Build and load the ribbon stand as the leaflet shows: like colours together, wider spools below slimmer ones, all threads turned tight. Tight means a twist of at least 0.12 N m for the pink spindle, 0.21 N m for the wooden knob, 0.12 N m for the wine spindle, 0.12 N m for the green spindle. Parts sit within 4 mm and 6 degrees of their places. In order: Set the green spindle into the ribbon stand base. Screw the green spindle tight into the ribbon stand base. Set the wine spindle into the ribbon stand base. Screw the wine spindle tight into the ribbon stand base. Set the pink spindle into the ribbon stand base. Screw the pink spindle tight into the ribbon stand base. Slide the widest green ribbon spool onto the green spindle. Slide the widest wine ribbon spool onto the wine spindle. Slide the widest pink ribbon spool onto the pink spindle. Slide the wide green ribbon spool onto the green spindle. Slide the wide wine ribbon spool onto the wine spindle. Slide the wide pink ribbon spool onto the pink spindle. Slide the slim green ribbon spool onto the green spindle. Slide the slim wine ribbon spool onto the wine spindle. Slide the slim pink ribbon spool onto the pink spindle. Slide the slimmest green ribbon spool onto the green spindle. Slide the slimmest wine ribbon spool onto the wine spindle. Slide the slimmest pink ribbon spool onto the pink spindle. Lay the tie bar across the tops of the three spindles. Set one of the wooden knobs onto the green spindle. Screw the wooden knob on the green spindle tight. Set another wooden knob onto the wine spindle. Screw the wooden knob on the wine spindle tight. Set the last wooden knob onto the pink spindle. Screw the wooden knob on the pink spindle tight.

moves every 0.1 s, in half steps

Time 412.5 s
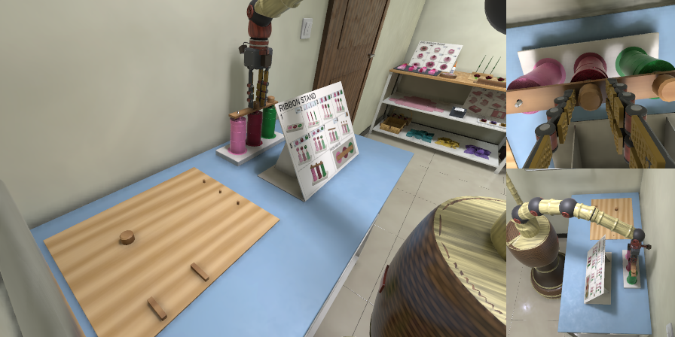C534 R506572474500600500571500570043e560475387

hold
hold
hold
hold
R501476493
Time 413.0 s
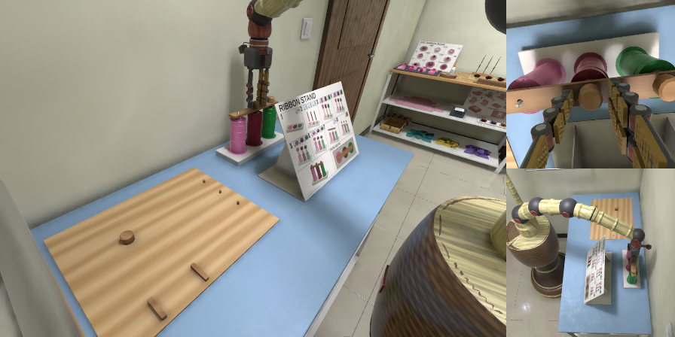C534 R506572474500600500571500570045e560475387

R494456485501496502500
R479444461501486502500
R465452432500474500500
R451470411499456498500
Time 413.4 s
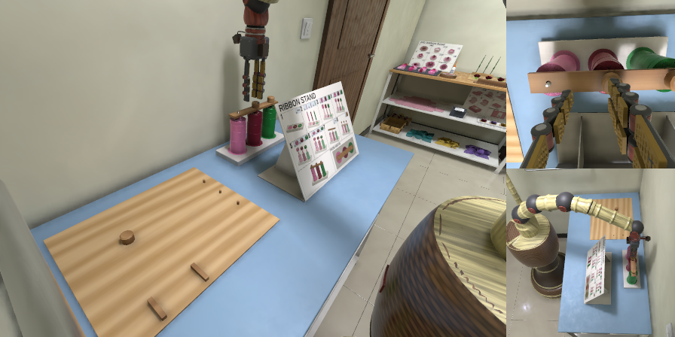C534 R501562465500600500562500579045e559467382

R444492403499438498500
R442512397500420500500
R443520399500410500500
R445526400498404501500
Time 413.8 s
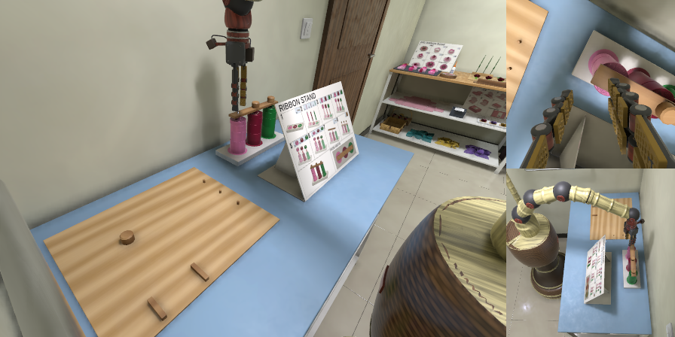C534 R488565445500600501509499600045e554460371

R445530400498402501500
R445530400498400501500
R445532400498400501500
R446532402498400501500
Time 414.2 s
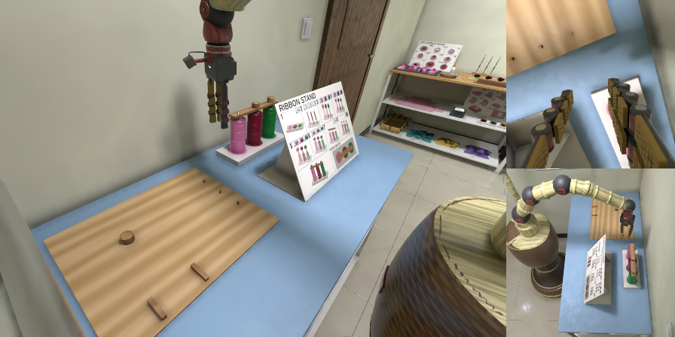C534 R477572425500600500442500581045e549458362

R446532402500400500500
R444534403500400500500
R444532403498402501500
R447534404498402501500
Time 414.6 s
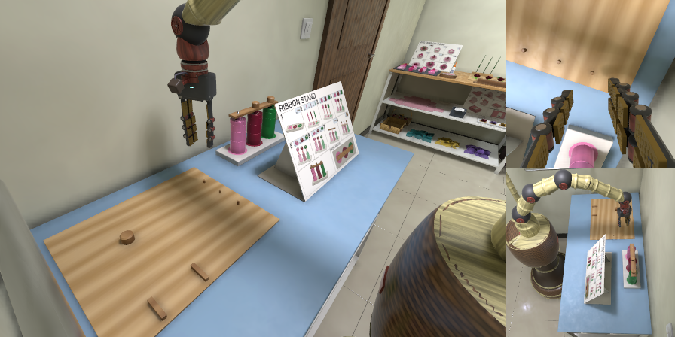C534 R465580405500600500403500524045e542459353

R447532404498400501500
R445532404498400501500
R445532404498402501500
R445534404498402501500
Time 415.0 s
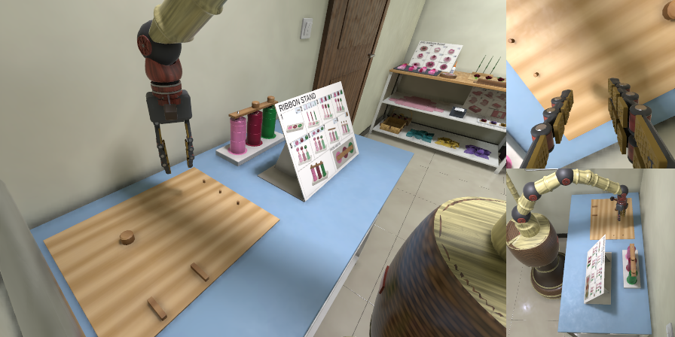C534 R453588385501600500411501455045e534462345

R445532404498402501500
R447534404498406501500
R448532405499414503500
R449532407499432503500
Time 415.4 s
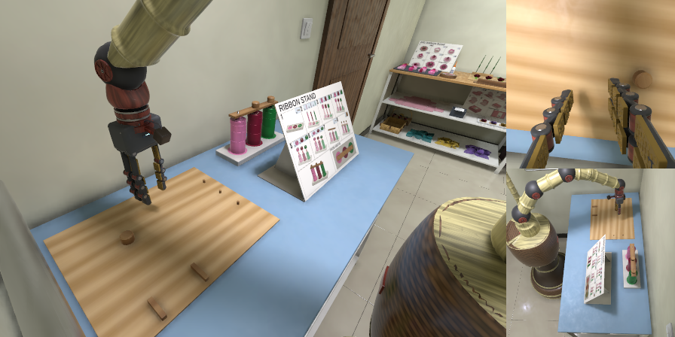C534 R441595365500600500455501411045e526468336

R452528412498450501500
R459526425498468501500
R466518441499482503500
R479510461
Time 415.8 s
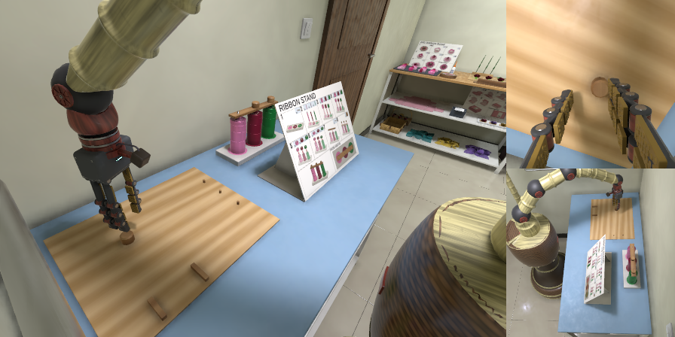C534 R432601351500600500475500403045e519474328

R489504476
R498500488498500501500
R500498496
hold
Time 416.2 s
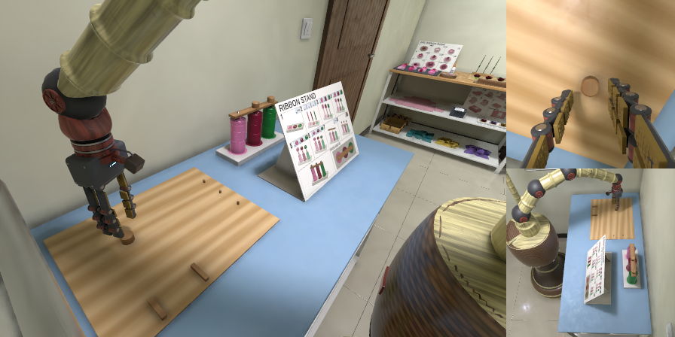C534 R431601349500600500475500403045e518476327

hold
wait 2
R504496503
R505496504
hold
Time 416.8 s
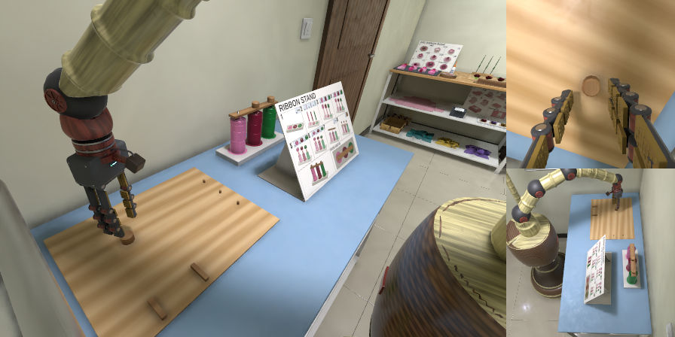C534 R431601349500600500475500403045e518476327

hold
R503494501
hold
R503500501
R502512499
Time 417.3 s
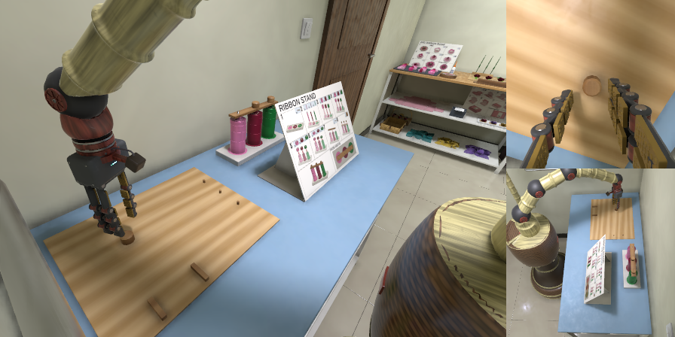C534 R431601349500600500475500403045e518476327

R502526499
R501540497
R501546497
R502536499
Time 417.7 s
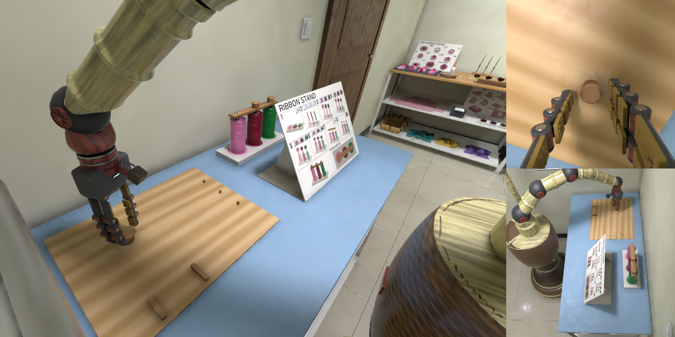C534 R431609349500600500475500403045e516481327

R503522501501500502475
R503510501
R504504500
R503500501500500500500
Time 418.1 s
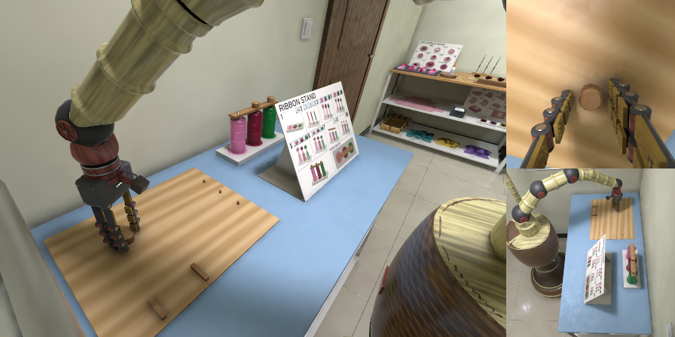C534 R431613349500600500475500403045e515483328

hold
hold
hold
hold
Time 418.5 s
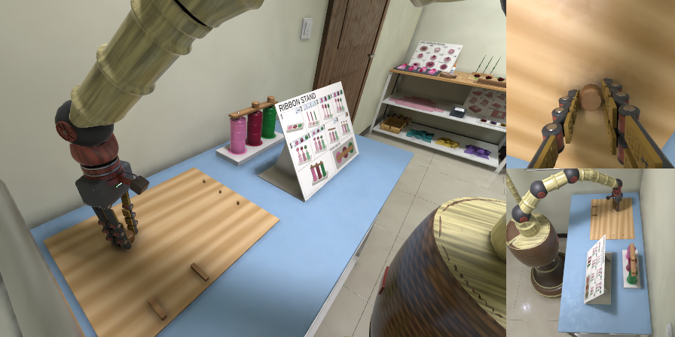C534 R431614349500600500475500403028e515484328

hold
R503476501500500500490
R504454503500498500490
R511424517500494500500
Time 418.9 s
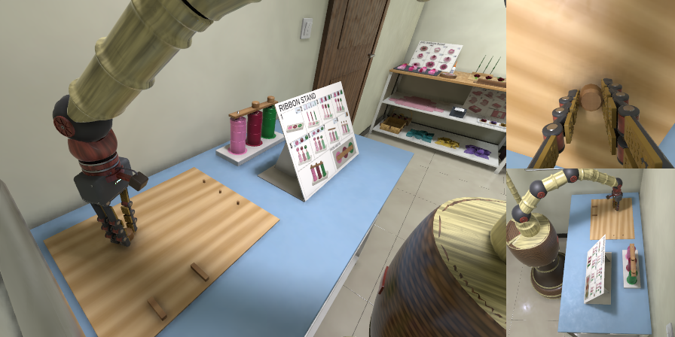C534 R431610349500600500475500403028e516481327

R523412533500486500500
R534410554500472500500
R543422570499460498500
R550438582499448498500
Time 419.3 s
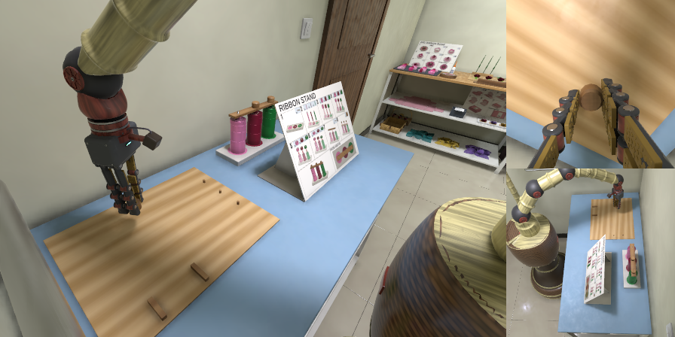C534 R437593359499600500493500400028e523469331

R553448588499440498500
R556456590500434500500
R557458592500432500500
R557464592502432499500
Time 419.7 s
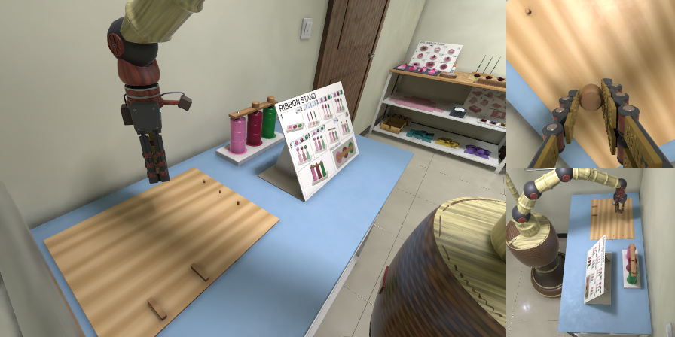C534 R447584377499600499537500407028e531462340

R558466594502434499500
R558470594502434499500
R558470594500432500500
R558470594500432500500
